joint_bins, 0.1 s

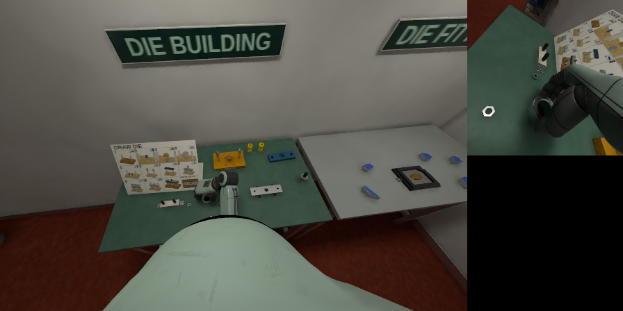R joints 3 -2 113 36 -97 -65, 456 104 33, 0 0 -100, 33 94 0, 50, tips 20 21 149, 31 89 150, 7 90 150, -14 49 71. Torso joints 723. Base. Head -6 52. Camera 105 -7 846, 61 -6 -79, -10 -99 0

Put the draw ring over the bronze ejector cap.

131 129 133 126 127 137 76 128 128 128 128 128 128 128 128 128 128 128 127 128 128 128 128 128 128
